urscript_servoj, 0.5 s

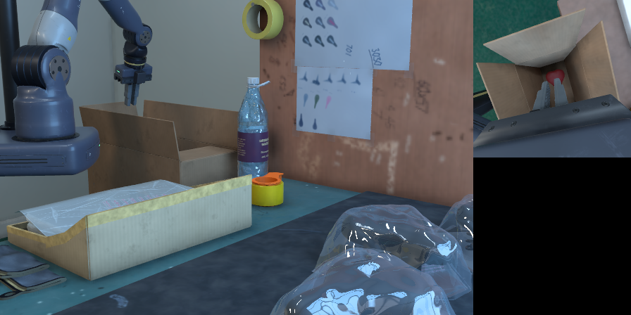R joints -60 32 98 23 43 93, 225 409 972, -17 26 -95, 76 65 4, 12. Torso joints 546. Camera 461 -1511 1186, 5 98 -21, 100 -5 -1
servoj([-1.0472, 0.5590, 1.7186, 0.4095, 0.7585, 1.6184])
rq_move(228)
set_torso([0.546])

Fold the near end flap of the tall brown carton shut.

servoj([-1.3118, 0.6085, 1.5125, 0.1381, 0.8473, 2.0832])
